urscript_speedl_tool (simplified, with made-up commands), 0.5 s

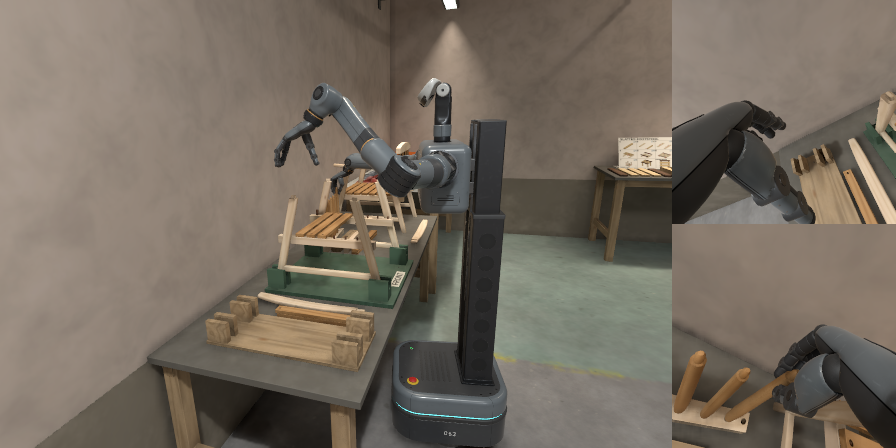R -9 457 2289, -4 100 1, -87 -4 49, 5, tips 16 37 122, 25 61 124, 6 57 124, -13 55 121. L -129 154 1296, 0 100 0, 99 0 -15, 96, tips 17 13 122, 29 -106 123, 6 -107 125, -18 -107 121. Base. Camera 703, -1 27 96, 100 4 0

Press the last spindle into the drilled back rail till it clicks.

right: speedl(in_tool([-0.004, -0.006, 0.017, -0.05, -0.02, 0.00]), a=5)
right: rq_move(255)
right: set_thumb([0.000, 0.000, 0.000])
right: set_index([0.000, 0.000, 0.000])
right: set_middle([0.000, 0.000, 0.000])
right: set_ring([0.000, 0.000, 0.000])
left: speedl(in_tool([0.000, 0.000, 0.000, 0.00, 0.00, 0.00]), a=5)
left: rq_move(0)
left: set_thumb([0.000, 0.000, 0.000])
left: set_index([0.000, 0.000, 0.000])
left: set_middle([0.000, 0.000, 0.000])
left: set_ring([0.000, 0.000, 0.000])
set_base([0.000, 0.000, 0.000])
